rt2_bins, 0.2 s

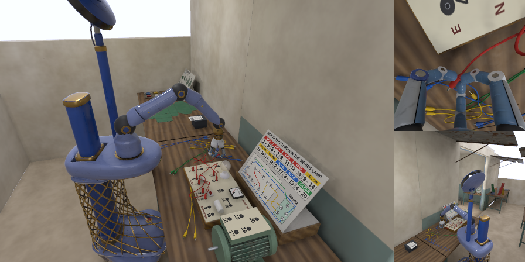R 569 186 45, 0 0 -100, -83 56 0, 6, tips 0 -13 132, 6 7 130, -7 8 131. Base. Camera 472 -1036 909, -3 88 -48, 100 3 1

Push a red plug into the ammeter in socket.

0 128 128 136 128 128 128 255 128 127 129 129 129 129 127 129 129 128 128 128
